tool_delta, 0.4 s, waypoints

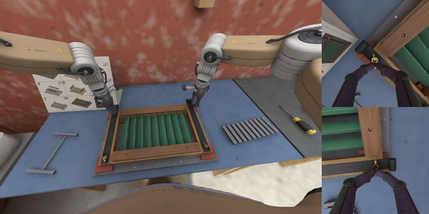R 186 451 405, 0 100 5, 3 -5 100, 0, tips 0 -7 146, 0 8 146. L -261 453 349, -4 100 3, 81 5 -58, 0, tips 0 8 145, 0 -8 146. Base. Camera 528, 0 76 65, 100 0 0

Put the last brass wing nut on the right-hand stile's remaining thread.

R500500500500500500517t500491500i500510500 L500500500500500500518t500509500i500489499 B500500500
